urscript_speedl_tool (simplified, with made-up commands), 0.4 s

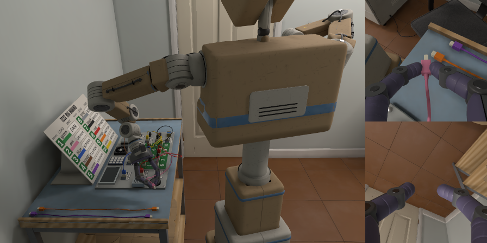R 437 541 1277, -7 98 16, -89 1 -45, 26, tips 0 -21 146, 0 21 147. L -148 691 865, 39 64 -66, -86 1 -51, 5, tips 0 11 146, 0 -11 146. Base. Camera 772, -2 45 89, 100 5 0

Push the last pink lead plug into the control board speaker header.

right: speedl(in_tool([-0.001, -0.001, 0.001, 0.00, 0.00, 0.00]), a=5)
right: rq_move(203)
right: set_thumb([0.000, 0.000, 0.000])
right: set_index([0.000, 0.000, 0.000])
left: speedl(in_tool([-0.042, 0.024, -0.152, -0.77, -0.15, 0.69]), a=5)
left: rq_move(255)
left: set_thumb([0.000, -0.009, -0.008])
left: set_index([0.000, 0.013, -0.015])
set_base([0.000, 0.000, 0.000])
